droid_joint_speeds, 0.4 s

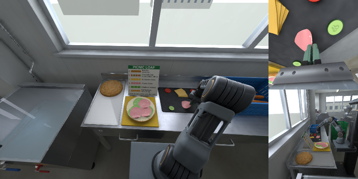R joints 34 33 96 0 50 3, 462 -274 55, 1 0 -100, -61 -80 0, 4. Torso joints 518. Base. Camera 21 170 648, 70 3 -72, 4 -100 0

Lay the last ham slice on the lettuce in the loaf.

[-0.38, -0.42, 0.17, 0.01, 0.24, 0.67, 0.94, 0.000, 0.000, 0.000, 0.000]
